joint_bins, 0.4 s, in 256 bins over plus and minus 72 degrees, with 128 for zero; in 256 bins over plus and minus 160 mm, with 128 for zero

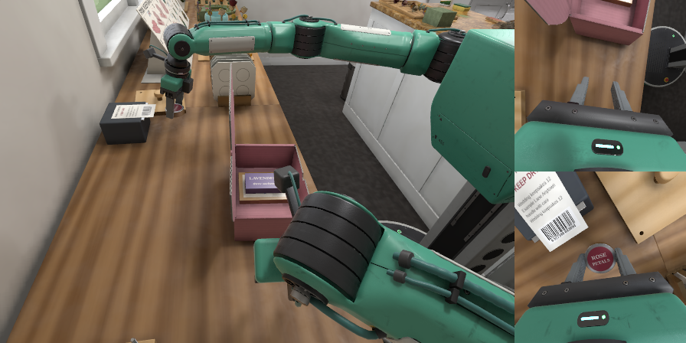R joints 91 26 -89 39 83 -81 33, 851 -358 863, 20 -7 -98, -34 -94 -1, 55. L joints 91 49 -83 88 111 -85 -56, 640 237 919, -5 -41 -91, -100 9 2, 44. Torso joints 494. Base. Camera 740 443 1310, -15 -73 -67, -99 16 5

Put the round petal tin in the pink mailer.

132 157 125 183 133 127 124 101 129 128 128 128 128 127 128 102 125 128 128 128
